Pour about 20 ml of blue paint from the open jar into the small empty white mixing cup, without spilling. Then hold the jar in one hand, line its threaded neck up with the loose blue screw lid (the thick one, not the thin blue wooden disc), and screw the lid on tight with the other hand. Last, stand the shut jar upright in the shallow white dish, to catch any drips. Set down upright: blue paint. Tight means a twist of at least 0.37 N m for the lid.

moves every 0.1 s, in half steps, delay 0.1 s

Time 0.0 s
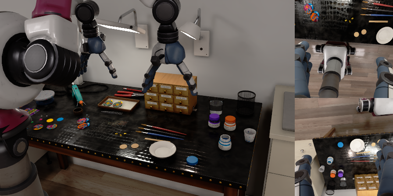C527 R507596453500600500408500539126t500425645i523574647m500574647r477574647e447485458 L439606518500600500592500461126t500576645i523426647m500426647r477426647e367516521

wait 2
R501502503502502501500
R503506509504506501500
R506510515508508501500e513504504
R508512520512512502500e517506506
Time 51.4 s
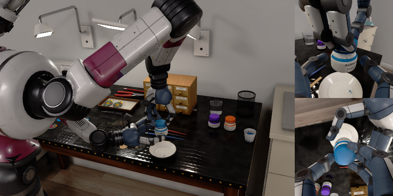C527 R498649492500600500413500549036t500474644i523515646m500528646r477515646e512537435 L497660491598500520520500402064t500542645i523403634m500460647r477403634e378627516

L453500489i500496496r500496496
R500502500 L437500485i500496496r500496496
R500512500 L429500485
R499526502 L429500485i500498498r500498498
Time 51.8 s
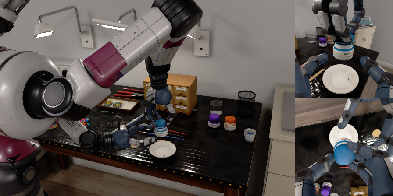C527 R498650492500600500413500549036t500474644i523515646m500528646r477515646e512537435 L484660488598500520520501402064t500542645i523401633m500460647r477401633e370628522

R499546502 L445500488
R499562502 L463500490
R499572502 L483502494i500495495r500497498
R501570503
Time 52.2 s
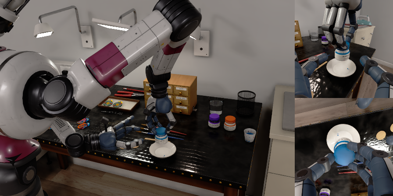C527 R498660492500600500413500549036t500474644i523515646m500528646r477515646e512541441 L475660486598500520520500402064t500542645i523403634m500460647r477403634e365629524

R499554502 Lr500496496
R500534500 Lr500496496
R500520500 Lr500497497
R500514500
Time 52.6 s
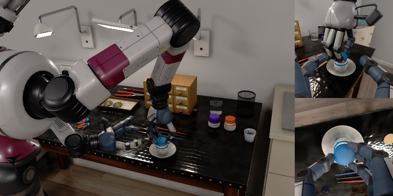C527 R498670493500600500413500549036t500474644i523515646m500528646r477515646e512547448 L475660486598500520520500402064t500542645i523402633m500460647r477399630e365629524

R500508500
hold
hold
L499500502
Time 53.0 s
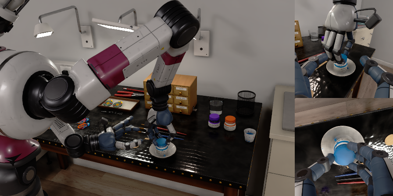C527 R498671493500600500413500549036t500474644i523515646m500528646r477515646e512548449 L475660486598500520520500402064t500542645i523402633m500460647r477398629e365629524

hold
R500500500
hold
Rm500480493
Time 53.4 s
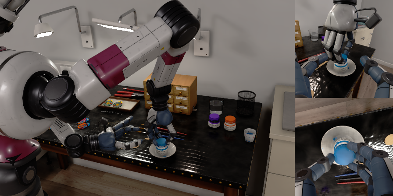C527 R498671493500600500413500549036t500474644i523515646m500528646r477515646e512548449 L475660486598500520520500402064t500542645i523402633m500460647r477398629e365629524

hold
R500500500
hold
hold
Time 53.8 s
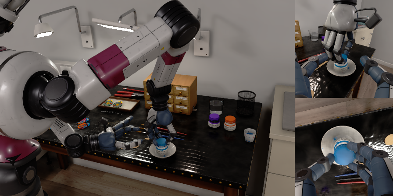C527 R498671493500600500413500549036t500474644i523515646m500528646r477515646e512548449 L475660486598500520520500402064t500542645i523402633m500460647r477398629e365629524

hold
Rt500524492i500487495m500484495r500486495
Rt500509498i500495499m500494499r500495499
Rt500499500i500501500m500501500r500501500
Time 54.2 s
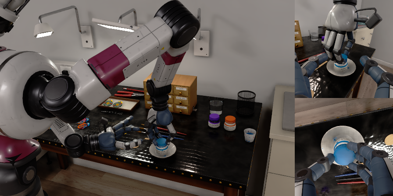C527 R498671493500600500413500549037t500473644i523515646m500528646r477515646e512548449 L475660486598500520520500402064t500542645i523402633m500460647r477398629e365629524

Rt500499500i500502500m500502500r500502500
Rt500498500i500503500m500503500r500503500
Rt500497500i500504500m500504500r500504500
Rt500488500i500517500m500511500r500521500
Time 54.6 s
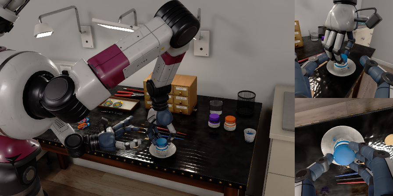C527 R498671493500600500413500549042t500470645i523518646m500530646r477517646e512548449 L475660486598500520520500402064t500542645i523402633m500460647r477398629e365629524

Ri500521500r500524500
Rt500493500i500521499m500505500r500521499
Rt500498500i500508499m500499500r500507499
Ri500501500r500499500
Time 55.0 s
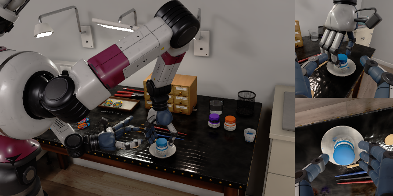C527 R498671493500600500413500549060t500461645i523539646m500539646r477540646e512548449 L475660486598500520520500402064t500542645i523402633m500460647r477398629e365629524

R500490500
R500478500
R500456500i500499500
R500436500
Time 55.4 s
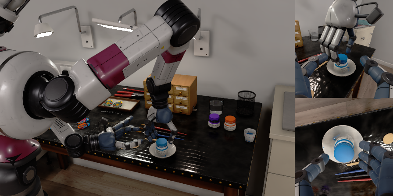C527 R498668493500600500413500549058t500461645i523538646m500537646r477538646e512546448 L475660486598500520520500402064t500542645i523402633m500460647r477398629e365629524

R500426500
R500428500
R500444500
R500462500
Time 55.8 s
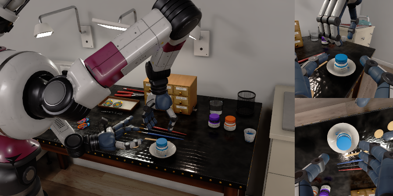C527 R498653493500600501413500549058t500461645i523537646m500537646r477537646e512539439 L475660486598500520520500402064t500542645i523402633m500460647r477398629e365629524

R500480500
hold
hold
hold
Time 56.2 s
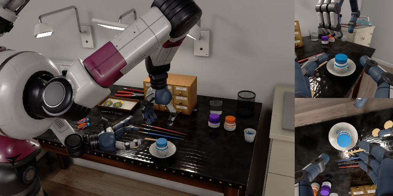C527 R498649493500600500413500549058t500461645i523537646m500537646r477537646e511537435 L475660486598500520520500402064t500542645i523402633m500460647r477398629e365629524

hold
hold
hold
hold
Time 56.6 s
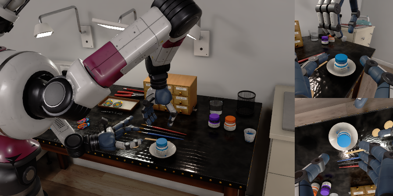C527 R498649493500600500413500549058t500461645i523537646m500537646r477537646e511537436 L475660486598500520520500402064t500542645i523402633m500460647r477398629e365629524

hold
hold
hold
hold
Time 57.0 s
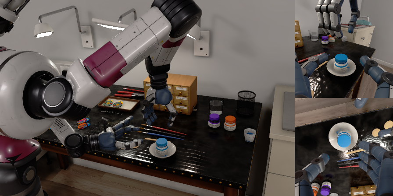C527 R498649493500600500413500549058t500461645i523537646m500537646r477537646e511537436 L475660486598500520520500402064t500542645i523402633m500460647r477398629e365629524

hold
hold
hold
hold
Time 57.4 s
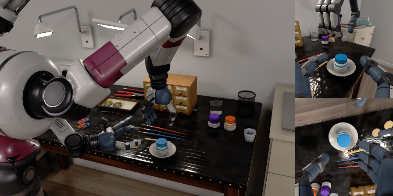C527 R498649493500600500413500549058t500461645i523537646m500537646r477537646e511537436 L475660486598500520520500402064t500542645i523402633m500460647r477398629e365629524

done
